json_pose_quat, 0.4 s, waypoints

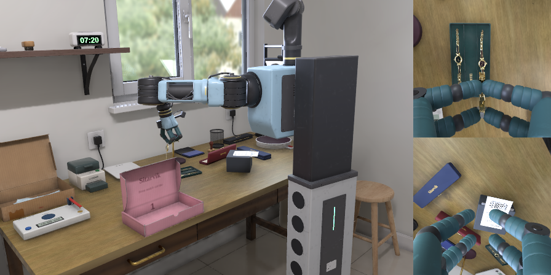R 422 -179 239, 17 13 -98, -86 50 -8, 17, tips 19 -16 131, 19 16 131, -19 17 131, -19 -16 131. L 519 253 161, 0 -20 -98, -100 -3 1, 0, tips 19 7 108, 19 -7 108, -19 -9 109, -19 9 109. Base. Camera -930 896 584, 85 -47 -25, -50 -87 -3
{"right": {"position": [0.422, -0.179, 0.239], "rotation": [0.109, -0.501, 0.858, 0.015], "gripper": 0.017, "thumb": [0.019, -0.016, 0.131], "index": [0.019, 0.016, 0.131], "middle": [-0.019, 0.017, 0.131], "ring": [-0.019, -0.016, 0.131]}, "left": {"position": [0.519, 0.253, 0.161], "rotation": [0.073, 0.715, -0.692, 0.068], "gripper": 0.000, "thumb": [0.019, 0.007, 0.108], "index": [0.019, -0.007, 0.108], "middle": [-0.019, -0.009, 0.109], "ring": [-0.019, 0.009, 0.109]}, "base": [0.000, 0.000, 0.000]}

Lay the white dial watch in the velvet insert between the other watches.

{"right": {"thumb": [0.019, -0.017, 0.131], "index": [0.019, 0.017, 0.131]}, "left": {"position": [0.547, 0.276, 0.116], "rotation": [0.084, 0.712, -0.691, 0.087], "thumb": [0.019, 0.005, 0.107], "index": [0.019, -0.003, 0.106], "middle": [-0.019, -0.003, 0.105], "ring": [-0.019, 0.003, 0.105]}}
